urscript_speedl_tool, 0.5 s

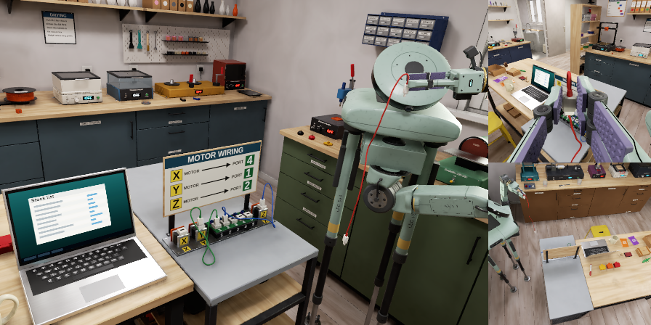R 464 129 965, -96 17 23, 23 0 97, 17. Base. Camera 704, 3 38 92, 100 -9 0

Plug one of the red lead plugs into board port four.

speedl(in_tool([0.000, 0.000, 0.000, 0.00, 0.00, 0.00]), a=5)
rq_move(254)
set_base([0.000, 0.000, 0.000])
